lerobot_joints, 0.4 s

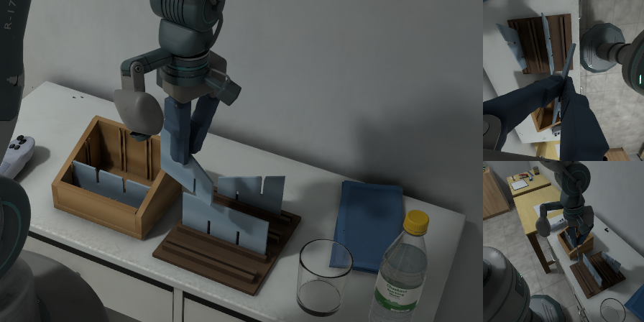R joints 7 22 126 1 33 -74, 444 -53 197, -2 1 -100, -91 41 2, 3. Torso joints 254. Camera -361 -442 880, 74 27 -61, 39 -92 6
{"j1.pos": 7.5, "j2.pos": 21.6, "j3.pos": 126.1, "j4.pos": 0.6, "j5.pos": 33.3, "j6.pos": -74.0, "grip.pos": 3, "t1.pos": 254.1}

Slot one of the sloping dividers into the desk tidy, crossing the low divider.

{"j1.pos": -3.7, "j2.pos": 24.3, "j3.pos": 121.3, "j4.pos": 2.0, "j5.pos": 34.9, "j6.pos": -45.5, "grip.pos": 0, "t1.pos": 254.0}
